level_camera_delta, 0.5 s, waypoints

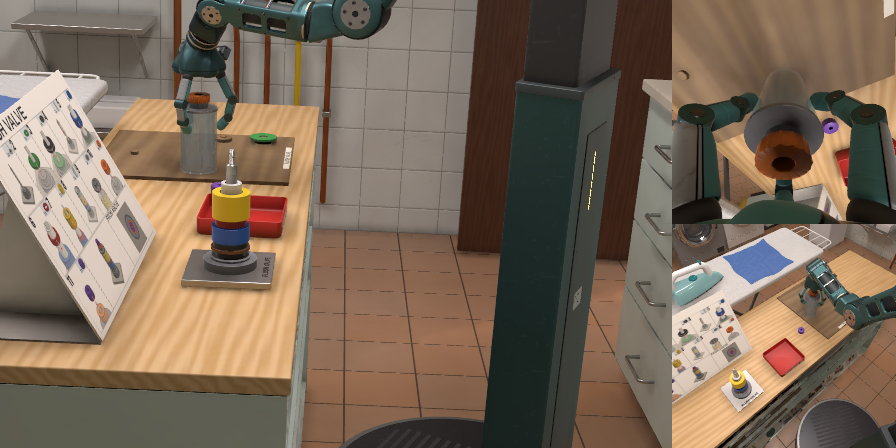R -238 515 2081, 0 100 -1, 57 0 -82, 64, tips 0 -40 152, 35 20 152, -35 20 152. Base. Camera 618, 1 32 95, 100 -4 0

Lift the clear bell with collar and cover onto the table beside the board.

R500500500500500500517t500490500i509505500m491505500 B500500500
